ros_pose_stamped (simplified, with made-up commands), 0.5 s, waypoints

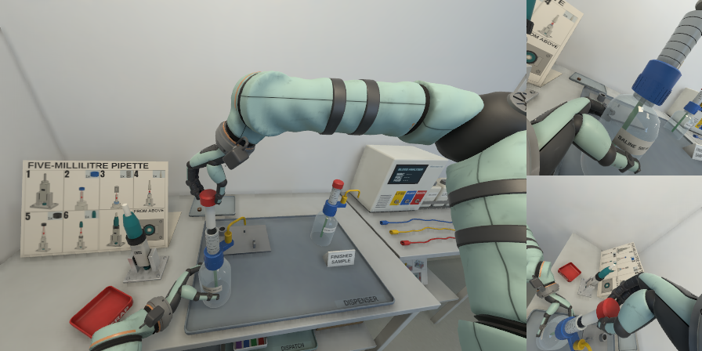R 475 -73 338, 0 0 -100, 72 69 0, 26, tips 12 18 104, 18 57 105, 3 56 105. L 474 -69 68, -11 -96 -26, -99 11 1, 75, tips 13 3 105, 18 -86 105, 4 -83 106. Base. Head -25 18. Camera 181 -39 541, 79 -40 -47, -41 -91 8
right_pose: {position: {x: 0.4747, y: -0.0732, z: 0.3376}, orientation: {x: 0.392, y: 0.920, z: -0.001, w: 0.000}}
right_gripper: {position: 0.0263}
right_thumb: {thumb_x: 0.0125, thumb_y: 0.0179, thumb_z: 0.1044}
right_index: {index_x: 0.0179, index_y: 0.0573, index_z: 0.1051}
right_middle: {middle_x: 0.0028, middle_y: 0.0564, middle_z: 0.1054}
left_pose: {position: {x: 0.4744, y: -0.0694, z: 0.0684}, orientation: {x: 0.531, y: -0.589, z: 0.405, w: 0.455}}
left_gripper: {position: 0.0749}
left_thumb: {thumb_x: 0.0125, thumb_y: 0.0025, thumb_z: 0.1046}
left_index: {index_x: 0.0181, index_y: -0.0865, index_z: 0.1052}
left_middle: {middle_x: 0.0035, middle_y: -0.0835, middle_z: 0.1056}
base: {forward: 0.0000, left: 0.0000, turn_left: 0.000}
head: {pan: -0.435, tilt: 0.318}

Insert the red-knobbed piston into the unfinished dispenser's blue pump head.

right_pose: {position: {x: 0.4758, y: -0.0733, z: 0.3109}, orientation: {x: 0.392, y: 0.920, z: -0.005, w: -0.008}}
right_gripper: {position: 0.0109}
right_thumb: {thumb_x: 0.0150, thumb_y: 0.0480, thumb_z: 0.0939}
right_index: {index_x: 0.0168, index_y: 0.0383, index_z: 0.0986}
right_middle: {middle_x: 0.0038, middle_y: 0.0454, middle_z: 0.1014}
left_pose: {position: {x: 0.4741, y: -0.0697, z: 0.0682}, orientation: {x: 0.531, y: -0.590, z: 0.405, w: 0.454}}
left_gripper: {position: 0.0599}
left_thumb: {thumb_x: 0.0133, thumb_y: -0.0324, thumb_z: 0.1025}
left_index: {index_x: 0.0179, index_y: -0.0743, index_z: 0.1082}
left_middle: {middle_x: 0.0030, middle_y: -0.0684, middle_z: 0.1057}
base: {forward: 0.0000, left: -0.0001, turn_left: 0.000}
